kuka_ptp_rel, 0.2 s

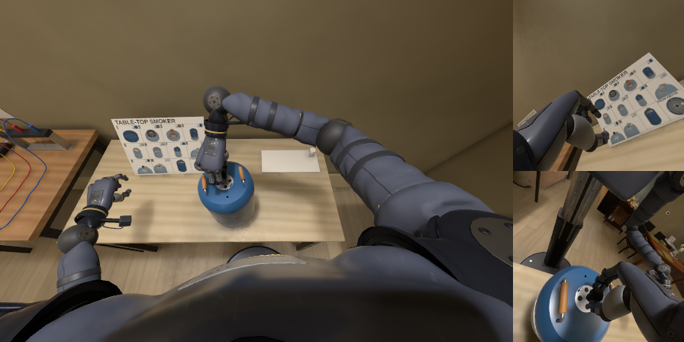R joints 64 9 -71 85 99 -96 -80, 393 51 343, 0 0 -100, -91 42 0, 21, tips 15 29 124, 23 65 125, 6 65 125, -10 43 56, -22 42 51. L joints -24 19 25 114 54 -29 -29, 458 407 261, 58 0 -82, -82 0 -58, 17, tips 16 -25 124, 15 -69 125, 7 -44 74, -10 -40 65, -21 -40 59. Torso joints 889. Base. Head -10 60. Camera 116 -11 823, 49 -9 -87, -17 -98 0

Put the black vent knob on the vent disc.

R: PTP_REL {A1 -0.32, A2 -0.01, A3 -0.20, A4 -0.31, A5 -0.33, A6 0.20, A7 -0.44}
R: GRIP(6.6)
L: GRIP(16.5)
